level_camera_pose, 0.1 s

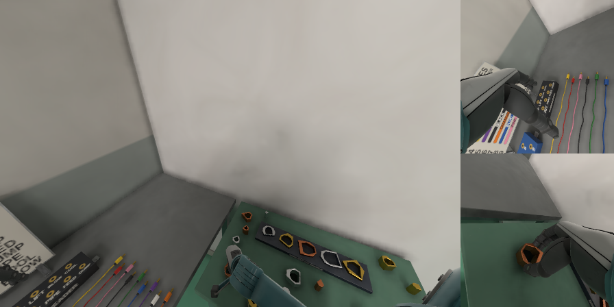R 9 662 285, 0 100 0, -17 0 99, 42, tips 15 18 124, 24 74 125, 6 74 125. L -471 433 113, 0 100 0, 42 0 -91, 96, tips 15 12 123, 21 -106 124, 4 -106 125. Base. Head -25 30. Camera 690, 0 50 87, 100 0 0
R502665321500600500483500599042t500500500i500500500m500500500 L382608278500600500542500409096t500500500i500500500m500500500 B500500500 E500500

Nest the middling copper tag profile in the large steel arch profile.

R503663322500600500483500599027t501522495i499489498m500489496 E501501
